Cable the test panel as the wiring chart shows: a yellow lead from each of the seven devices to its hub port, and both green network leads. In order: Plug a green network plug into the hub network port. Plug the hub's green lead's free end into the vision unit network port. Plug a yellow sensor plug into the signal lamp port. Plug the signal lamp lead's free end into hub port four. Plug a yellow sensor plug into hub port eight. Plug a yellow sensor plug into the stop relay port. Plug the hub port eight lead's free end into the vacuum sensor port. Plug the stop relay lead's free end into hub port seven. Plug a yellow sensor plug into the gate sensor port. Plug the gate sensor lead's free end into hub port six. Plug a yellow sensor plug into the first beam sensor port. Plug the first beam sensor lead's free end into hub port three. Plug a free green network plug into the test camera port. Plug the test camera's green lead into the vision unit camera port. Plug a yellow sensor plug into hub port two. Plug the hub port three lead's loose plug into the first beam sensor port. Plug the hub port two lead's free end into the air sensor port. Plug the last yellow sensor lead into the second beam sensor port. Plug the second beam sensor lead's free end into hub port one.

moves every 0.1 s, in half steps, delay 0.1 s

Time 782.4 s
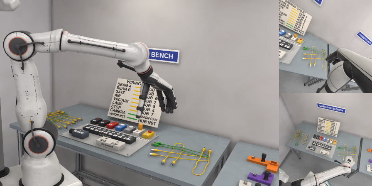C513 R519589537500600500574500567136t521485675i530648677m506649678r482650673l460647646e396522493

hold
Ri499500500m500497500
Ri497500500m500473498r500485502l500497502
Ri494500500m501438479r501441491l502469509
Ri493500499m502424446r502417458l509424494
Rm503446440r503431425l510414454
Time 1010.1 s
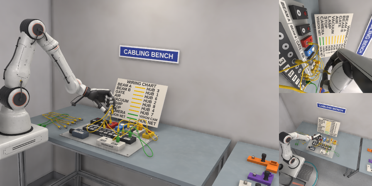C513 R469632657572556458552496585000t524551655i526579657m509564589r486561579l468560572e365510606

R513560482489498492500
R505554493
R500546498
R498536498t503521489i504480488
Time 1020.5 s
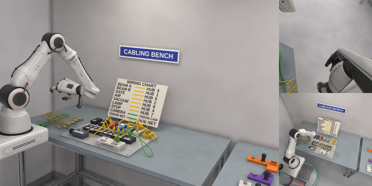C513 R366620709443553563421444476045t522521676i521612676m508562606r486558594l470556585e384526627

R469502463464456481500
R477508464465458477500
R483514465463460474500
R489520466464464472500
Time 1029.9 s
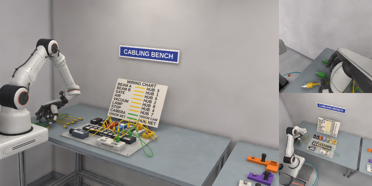C513 R350665687484586452405500532027t523532659i523599657m508562606r486558594l470556585e369535647

Rt501508499i500495500
R501500496i500497500
R501502496
R503504496
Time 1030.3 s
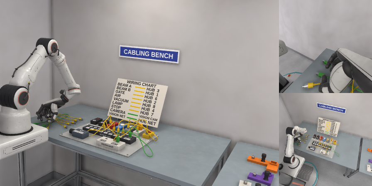C513 R350663687483586452405500532014t524541654i524592657m509561606r486558594l470556585e369534647

R503504496t500497500
R501504496t500500499i500496499m500500498r500500498l500500499
R501502496t500501500i500499500m500501500r500499500l500499500
R500502498i500498499l500499500
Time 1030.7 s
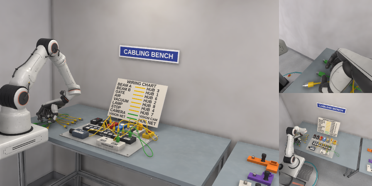C513 R351664687483586452405500532014t524540654i525591657m509561605r486558593l470556584e370535647

R502502498i500501500r500500501l500500501
R501502496m500500501
R501500496t500501500
hold
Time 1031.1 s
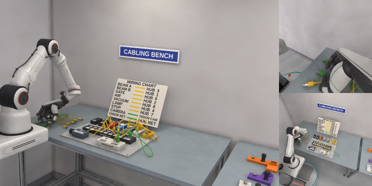C513 R351665687483586452405500532013t524542654i525591656m509562605r486557594l469555585e370535647

hold
R499504494
R496510487500498500500
R492518483
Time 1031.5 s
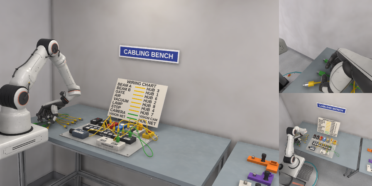C513 R351666686483586452405500532012t524543654i525591656m509562605r486557594l469555585e370535647

R492522483500498500500
R496520487
R499516494
R499512496
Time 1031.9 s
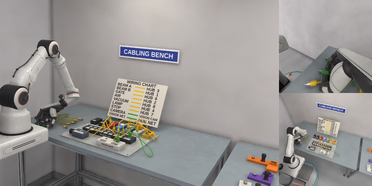C513 R349671683484586451405500531012t524543654i525591656m509562605r486557594l469555585e370537649

R500510498
hold
R501504496500500500500t499500501
R499504496
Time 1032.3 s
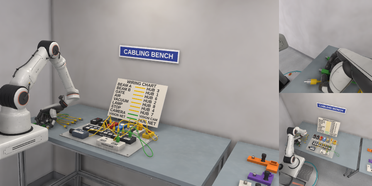C513 R349672683484586451405500531012t525543654i525591656m509562605r486557594l469555585e370538650

Rt499499501
Rt499502501i500498501
Rt499504501i500496501
hold
Rt499504500i500495500
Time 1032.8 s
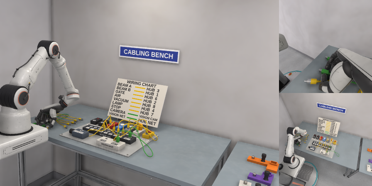C513 R349672684485586451405500531009t526545655i525588656m509562605r486557594l469555585e370538649

Ri500495500
hold
Rt498503500i500496500
Ri500496500
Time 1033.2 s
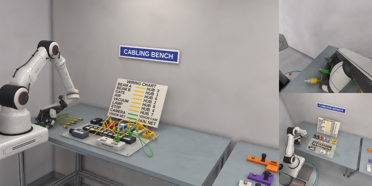C513 R349672683485586451405500531004t526547654i525583656m509562605r486557594l469555585e370538650

Rt498500500i500499500
Rt499502499i501497499m500500498r500500498l501500498
Rt499505498i501495498m500499495r500500496l501501496
Rt499506498i501494498r500500496
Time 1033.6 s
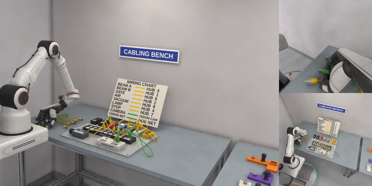C513 R349672683484586451405500531003t526548654i526582656m509562604r486557593l470556584e370538650

Rm500500495r500500496l501501496
Rm500500495r500500496l501501496
Rr500500496
Rm500500496r500501496l500501497
